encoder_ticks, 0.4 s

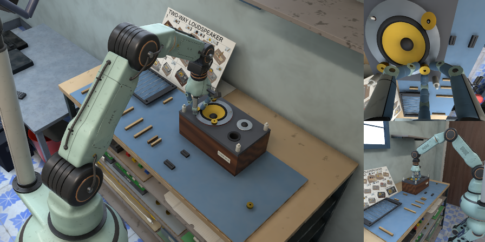R joints -9 32 88 -1 53 -143, 537 92 156, 0 1 -100, -89 45 0, 23, tips 0 -19 146, 17 10 146, -17 10 147. Torso joints 288. Base. Camera -233 -644 1115, 49 52 -70, 73 -68 0
1941,2411,3045,2037,2654,421,23,0,-19,146,17,10,146,-17,10,147,288,0,0,2048

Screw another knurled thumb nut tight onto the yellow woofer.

1939,2413,3046,2034,2650,142,17,0,-17,146,12,7,146,-12,7,146,288,0,0,2048
